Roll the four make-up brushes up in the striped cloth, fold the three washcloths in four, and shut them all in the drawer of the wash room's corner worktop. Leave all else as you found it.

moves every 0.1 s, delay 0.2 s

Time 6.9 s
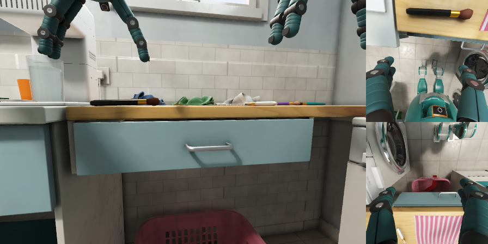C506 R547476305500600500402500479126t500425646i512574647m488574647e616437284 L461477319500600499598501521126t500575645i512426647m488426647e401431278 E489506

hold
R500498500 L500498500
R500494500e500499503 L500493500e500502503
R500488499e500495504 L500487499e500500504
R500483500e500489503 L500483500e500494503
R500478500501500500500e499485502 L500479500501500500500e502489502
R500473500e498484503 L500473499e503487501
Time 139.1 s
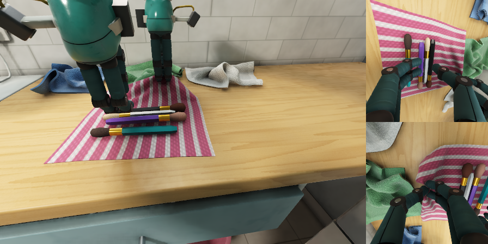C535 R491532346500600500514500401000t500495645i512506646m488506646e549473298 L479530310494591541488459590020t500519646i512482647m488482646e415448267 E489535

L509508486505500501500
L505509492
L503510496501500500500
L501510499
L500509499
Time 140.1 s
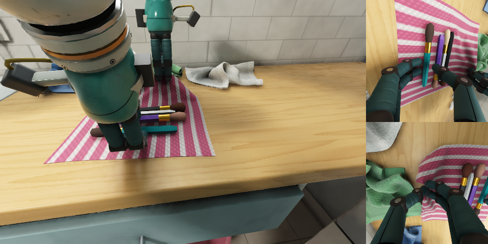C535 R491532346500600500514500401000t500495645i512506646m488506646e549473299 L484538302493586550488450586020t500519646i512482647m488482646e422454271 E489535

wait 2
L500500501
hold
L500500503
L500500505
L500500507
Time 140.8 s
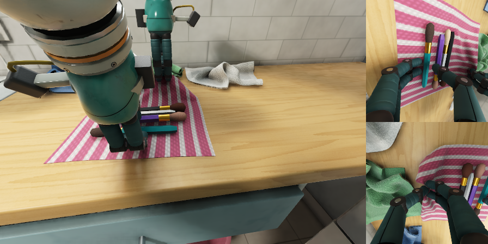C535 R491532346500600500514500401000t500495645i512506646m488506646e549473299 L484539302493586550488450586020t500519646i512482647m488482646e422454271 E489535

L500500508
L500500509500501500500
L499500509e500496500
L499499509
L500499508
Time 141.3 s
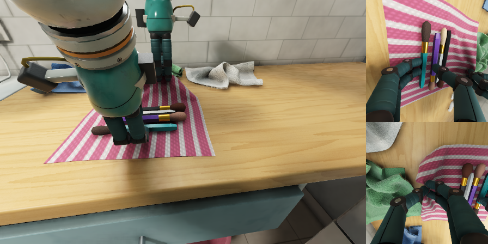C535 R491532346500600500514500401000t500495645i512506646m488506646e549473299 L484539306493587550489450586020t500519646i512482647m488482646e421455271 E489535

L500500508500501500500
L500500509
L499500509
L499500509500501500500
L500500508
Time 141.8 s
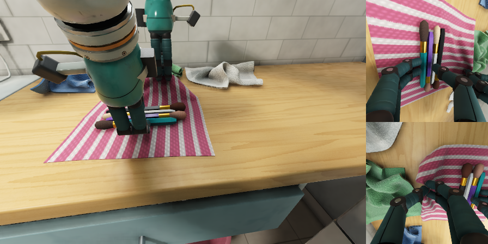C535 R491532346500600500514500401000t500495645i512506646m488506646e549473299 L484538310494587550490450586020t500519646i512482647m488482646e422454272 E489535

L500500508
L500500507
L500500506
L500500504
hold
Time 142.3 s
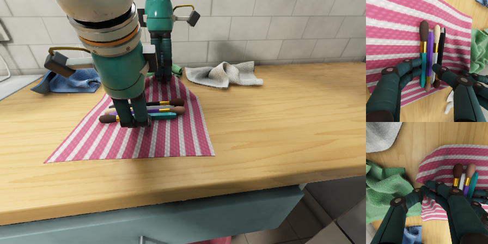C535 R491532346500600500514500401000t500495645i512506646m488506646e549473299 L484538315494587550491450586020t500519646i512482647m488482646e422454272 E489535

hold
hold
L500501501
R500501500 L500500502
R500502500 L499500503
